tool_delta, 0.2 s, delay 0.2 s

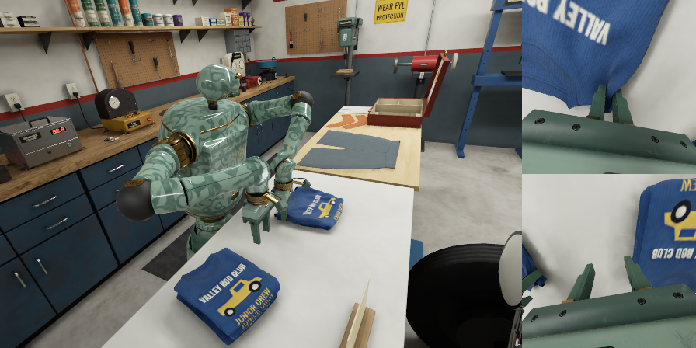R -40 518 627, 0 100 0, -48 0 -88, 50. L 41 611 838, -2 100 -5, -32 -5 -95, 13. Base. Camera 631, -4 45 89, 100 8 0

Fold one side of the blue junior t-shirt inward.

R500500500 L500496501500500500493 B500500500
